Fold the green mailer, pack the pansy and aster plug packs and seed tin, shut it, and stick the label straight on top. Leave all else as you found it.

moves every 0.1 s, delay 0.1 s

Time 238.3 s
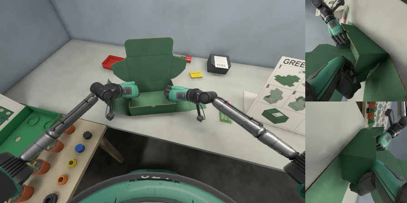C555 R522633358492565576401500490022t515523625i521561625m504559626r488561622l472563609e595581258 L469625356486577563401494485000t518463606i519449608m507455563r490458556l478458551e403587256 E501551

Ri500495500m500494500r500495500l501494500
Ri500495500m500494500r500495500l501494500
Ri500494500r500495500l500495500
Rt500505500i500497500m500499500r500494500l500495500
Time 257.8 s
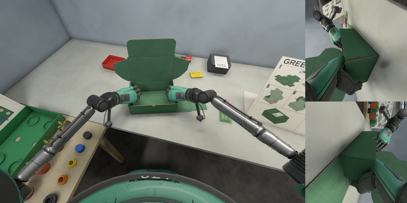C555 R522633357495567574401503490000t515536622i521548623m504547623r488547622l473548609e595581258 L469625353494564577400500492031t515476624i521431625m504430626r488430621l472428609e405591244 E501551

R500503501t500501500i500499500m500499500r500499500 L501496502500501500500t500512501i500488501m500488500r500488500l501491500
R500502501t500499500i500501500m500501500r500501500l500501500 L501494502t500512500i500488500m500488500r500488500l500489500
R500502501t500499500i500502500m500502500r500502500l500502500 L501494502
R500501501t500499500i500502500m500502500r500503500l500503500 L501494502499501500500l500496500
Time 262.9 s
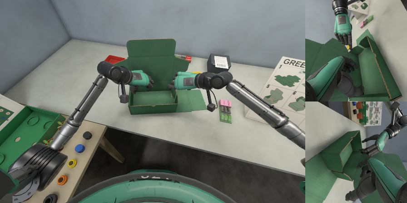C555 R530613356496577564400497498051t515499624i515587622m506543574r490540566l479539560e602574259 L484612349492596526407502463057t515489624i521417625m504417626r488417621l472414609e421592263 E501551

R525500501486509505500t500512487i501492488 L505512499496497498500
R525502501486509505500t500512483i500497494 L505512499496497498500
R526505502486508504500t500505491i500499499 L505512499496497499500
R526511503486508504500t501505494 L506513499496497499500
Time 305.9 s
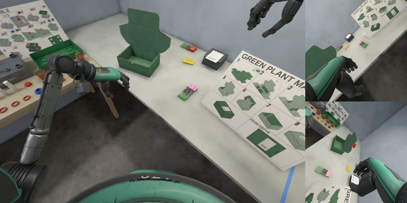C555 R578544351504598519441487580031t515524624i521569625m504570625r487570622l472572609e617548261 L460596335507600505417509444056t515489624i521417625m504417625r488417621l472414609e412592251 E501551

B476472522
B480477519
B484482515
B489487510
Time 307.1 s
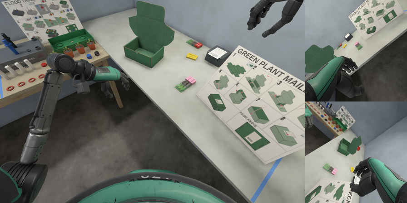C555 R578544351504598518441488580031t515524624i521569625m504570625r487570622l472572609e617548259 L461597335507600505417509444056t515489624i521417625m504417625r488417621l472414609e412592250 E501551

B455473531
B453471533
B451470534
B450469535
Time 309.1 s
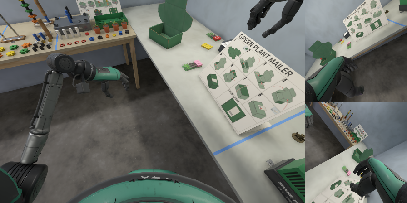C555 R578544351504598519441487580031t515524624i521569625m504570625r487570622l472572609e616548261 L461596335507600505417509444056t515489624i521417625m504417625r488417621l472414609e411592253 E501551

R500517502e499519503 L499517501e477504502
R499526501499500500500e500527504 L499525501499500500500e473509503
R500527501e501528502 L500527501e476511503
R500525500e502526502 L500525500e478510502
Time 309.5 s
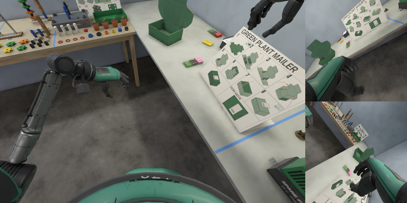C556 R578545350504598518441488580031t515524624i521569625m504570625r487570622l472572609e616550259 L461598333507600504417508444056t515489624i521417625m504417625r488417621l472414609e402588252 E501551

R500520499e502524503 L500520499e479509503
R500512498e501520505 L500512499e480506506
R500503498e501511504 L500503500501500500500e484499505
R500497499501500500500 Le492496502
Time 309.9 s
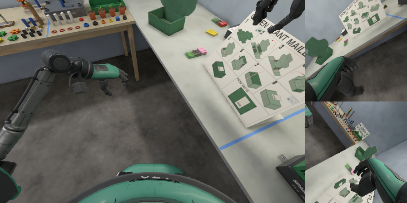C558 R578543346504598518442488580031t515524624i521569625m504570625r487570622l472572609e616548257 L461595329507600505417508445056t515489624i521417625m504417625r488417621l472414609e394580250 E501551

hold
hold
hold
B500499500
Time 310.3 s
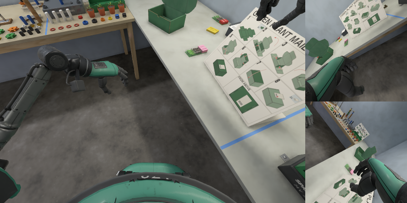C558 R578542346504598519442487580031t515524624i521569625m504570625r487570622l472572609e616548257 L461594329507600505417509445056t515489624i521417625m504417625r488417621l472414609e393579250 E501551

B501492500
B501484500
B501482500
hold
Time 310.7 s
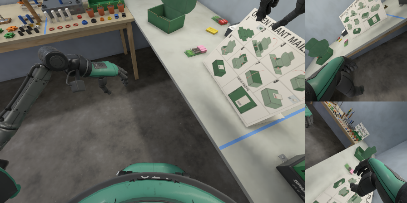C558 R578542346505598519441488580031t515524624i521569625m504570625r487570622l472572609e618548257 L461595329507600505417509445056t515489624i521417625m504417625r488417621l472414609e395579250 E501551

hold
hold
hold
hold
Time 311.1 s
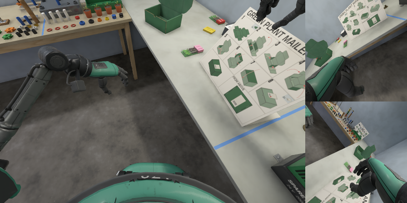C558 R578542346504598519441487580031t515524624i521569625m504570625r487570622l472572609e617548257 L461595329507600505417509445056t515489624i521417625m504417625r488417621l472414609e394579250 E501551

hold
hold
hold
L498500500
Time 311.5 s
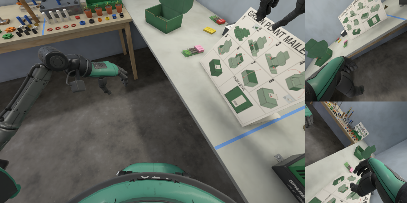C558 R578542346504598519442487580031t515524624i521569625m504570625r487570622l472572609e616548257 L460595329507600505417508445056t515489624i521417625m504417625r488417621l472414609e393579250 E501551

hold
hold
E491498
E469491
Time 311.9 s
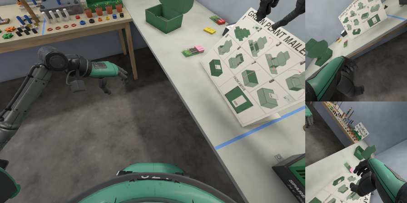C558 R578542346504598519441487580031t515524624i521569625m504570625r487570622l472572609e616548257 L460595329507600505417509445056t515489624i521417625m504417625r488417621l472414609e393579250 E501551

E437481
E402470
E373461
E354455
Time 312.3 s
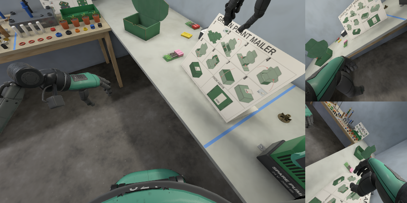C553 R546544361499598519423487562031t515524624i521569625m504570625r487570622l472572609e606550286 L436596315505600507434509425056t515489624i521417625m504417625r488417621l472414609e392581221 E486546

E348453
E355455
E374461
E405470
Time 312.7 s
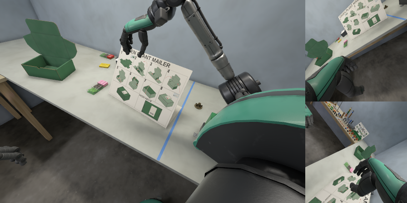C540 R462548363488598515401487507031t515524624i521569625m504570625r487570622l472572609e554554335 L399601262500600509489509401056t515489624i521417625m504417625r488417621l472414609e416585160 E451535

E442482
hold
hold
hold
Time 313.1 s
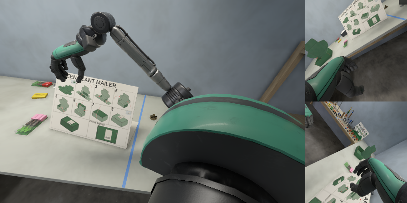C534 R428551348485598512403487481031t515524624i521569625m504570625r487570622l472572609e525557346 L393604235498600508515509401056t515489624i521417625m504417625r488417621l472414609e437588140 E436531

hold
hold
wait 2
Re509489503
Re517478505
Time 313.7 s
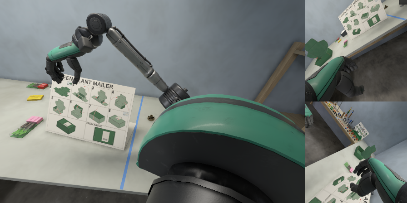C534 R427551348485598512403487480031t515524624i521569625m504570625r487570622l472572609e525555346 L393604234498600508516508402056t515489624i521417625m504417625r488417621l472414609e437588140 E436531

Re520472505
Re517475503
Re514477502
R500500500e511480501
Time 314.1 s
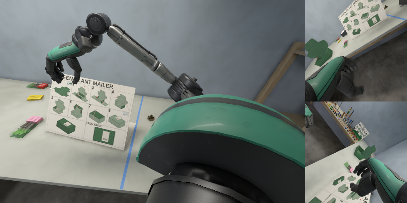C534 R427551348485598512403487480031t515524624i521569625m504570625r487570622l472572609e532545348 L393603234498600508516509402056t515489624i521417625m504417625r488417621l472414609e437588140 E436531

R501501500499500500500e510483500
Re509486499
hold
R500500500 L501500500
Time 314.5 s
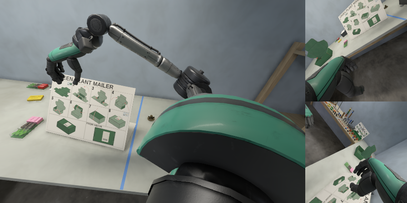C534 R427551348485598512403487480031t515524624i521569625m504570625r487570622l472572609e535540348 L393604234498600508516509402056t515489624i521417625m504417625r488417621l472414609e437588140 E436531

hold
hold
hold
Rt500499501i501502501
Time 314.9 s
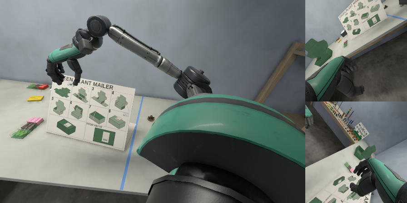C534 R427552348485598511403487480031t515524624i521569625m504570625r487570622l472572609e535541348 L393604234498600508516509402056t515489624i521417625m504417625r488417621l472414609e437588140 E436531

Rt500492502i501510502m500505501r500496498l501499500
Rt500480502i502521502m501516502r501482487l503488496
Rt501472500i502530499m502528501r502470467l506472483
Rt501473497m502529499r503475456l506470465
Ri501514497m501520498r502490464l504481459
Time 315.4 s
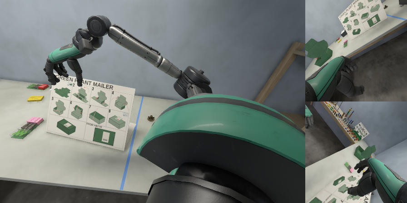C534 R427552348485598511403487480080t515500626i523597627m505592627r489544597l477550598e535541348 L393604234498600508516509402056t515489624i521417625m504417625r488417621l472414609e437588140 E436531

Rt500492498r500501482
Rr500500494
Rr500500498
Ri500501500r500500498l500500498
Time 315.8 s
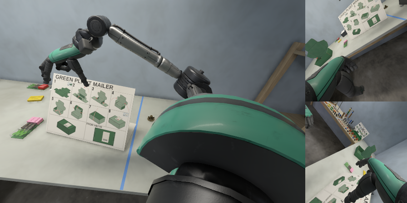C534 R427552348485598511403487480096t515488623i524605624m506606626r490539570l479538563e535541348 L393604234498600508516509402056t515489624i521417625m504417625r488417621l472414609e437588140 E436531

R507497507500502500500t500505501i500492501m500495500r500501497l500501497
R521491522500505500500t500510501i500486501m500490500
R534485536500508500500t500511501i500487501m500489500r500500498
R539483541500509500500t500506500i500496500m500490500
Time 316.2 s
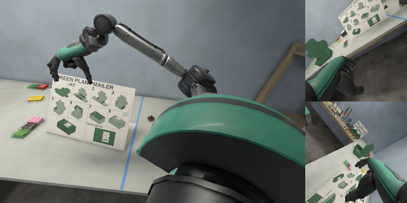C534 R435549356486598512402487486083t515497624i523592626m506597625r490540567l479539560e542537346 L393604234498600508516509402056t515489624i521417625m504417625r488417621l472414609e437588140 E436531

R539483541500509500500t500506500i500498500m500495500
R538484541500509500500t500503501m500499500e524487491
R536485542500509500500t500512501i500494500m500496500r500500498l500500498e518492493
R533488545500508499500t500503500i501500500m500499500r500501500l500500499e509496495
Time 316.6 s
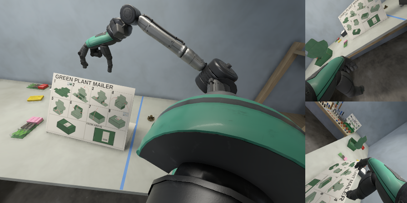C534 R450542373487598514401487499072t515504625i523589626m506592625r490540566l479539559e553531342 L394604234498600508516508402056t515489624i521417625m504417625r488417621l472414609e437588140 E436531

R528490549500506500500t500508500i500498500m500496500r500500499l500500499e501499500
R521498553500504500500t500495499i500503500m501501500r500500501l500500501
R514502557
R509506559
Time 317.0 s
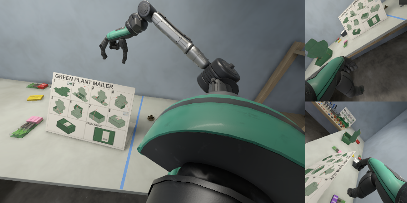C534 R460540395488598514401487505070t515505624i524590626m507590626r490540566l478539559e549532344 L393603234498600508516509402056t515489624i521417625m504417625r488417621l472414609e437588140 E436531

R506513555
R504524549
R503536539
R502546526
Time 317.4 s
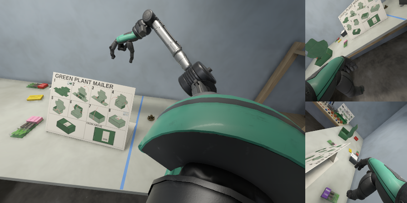C534 R462549414488598513401487505073t515503624i524591626m507591625r490540566l478539559e536537347 L394604234498600508516509402056t515489624i521417625m504417625r488417621l472414609e437588140 E436531

R500553515
R500556510
R499558507
R499558507
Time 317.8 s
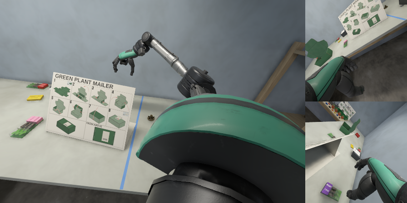C534 R462572419489598514401488505073t515503624i524591626m507591625r490540566l478539559e539541347 L393603234498600508516509402056t515489624i521417625m504417625r488417621l472414609e437588140 E436531

R500547506
R500525503
hold
hold
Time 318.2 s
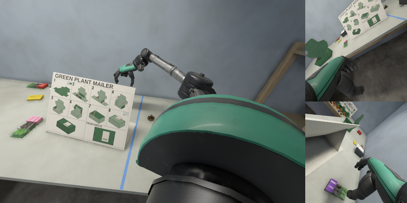C534 R462585421489598514401488505073t515503624i524591626m507591625r490540566l478539559e539544346 L394603234498600508516508402056t515489624i521417625m504417625r488417621l472414609e437588140 E436531

hold
hold
hold
R500499501
hold
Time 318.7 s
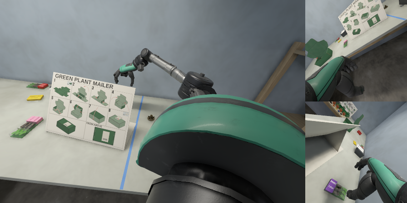C534 R462585421489598514401488505073t515503624i524591626m507591625r490540566l478539559e539544346 L394604234498600508516508402056t515489624i521417625m504417625r488417621l472414609e437588140 E436531

hold
hold
R499517500
R499535500
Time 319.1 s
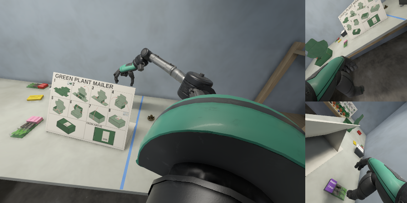C534 R462587421488598515401488505073t515503624i524591626m507591625r490540566l478539559e538544347 L393604234498600508516509402056t515489624i521417625m504417625r488417621l472414609e437588140 E436531

R498545500
R499544501e496510499
R498544501
R498543501
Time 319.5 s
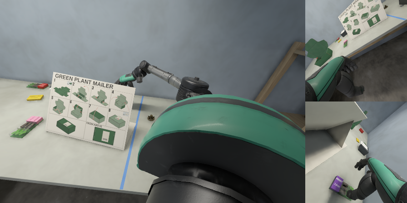C534 R462605421488598514401488505073t515503624i524591626m507591625r490540566l478539559e536549346 L394603234498600508516508402056t515489624i521417625m504417625r488417621l472414609e437588140 E436531

R499544500500501500500
R499541500
R500526500
R500510500
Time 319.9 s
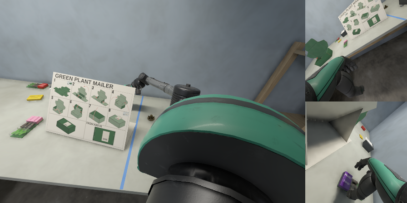C534 R462621420489598514401488506073t515503624i524591626m507591625r490540566l478539559e531556345 L394603234498600508516508402056t515489624i521417625m504417625r488417621l472414609e437588140 E436531

hold
hold
R500507500500499500500
R500515500500498500500
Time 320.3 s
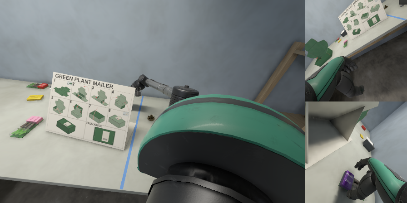C534 R462622421489598514401488505073t515503624i524591626m507591625r490540566l478539559e531557345 L394603234498600508516509402056t515489624i521417625m504417625r488417621l472414609e437588140 E436531

R500520500500498500500
R501519500
R500512500
R500504500
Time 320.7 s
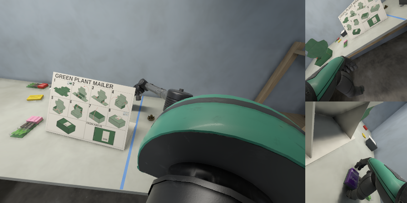C534 R462629421488598514401488503074t515502624i524591626m507591625r490540566l478539559e526561344 L394603234498600508516509402056t515489624i521417625m504417625r488417621l472414609e437588140 E436531

hold
hold
Rt500505501i500499500m500497500
Rt500507501i500496500m500495500
Rt500506500
